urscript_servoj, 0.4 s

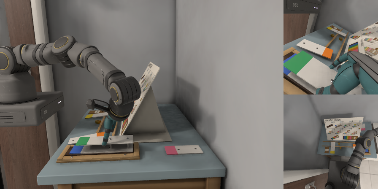R joints 16 79 -47 49 -120 -107 44, 430 -206 831, -33 0 -94, 1 100 0, 34, tips 13 7 105, 13 69 105, 5 38 52. Torso joints 557. Base. Camera 531 -842 1101, 3 98 -20, 100 -3 -3
servoj([0.2762, 1.3817, -0.8117, 0.8616, -2.0873, -1.8704, 0.7639])
rq_move(147)
set_thumb([0.013, 0.007, 0.105])
set_index([0.013, 0.069, 0.105])
set_middle([0.005, 0.038, 0.052])
set_torso([0.557])
set_base([0.000, 0.000, 0.0000])

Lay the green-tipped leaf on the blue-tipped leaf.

servoj([0.2872, 1.4161, -0.8024, 0.8370, -2.0781, -1.8514, 0.7655])
rq_move(195)
set_thumb([0.015, 0.030, 0.102])
set_index([0.015, 0.047, 0.102])
set_middle([0.005, 0.037, 0.053])
set_base([0.000, 0.000, -0.0004])
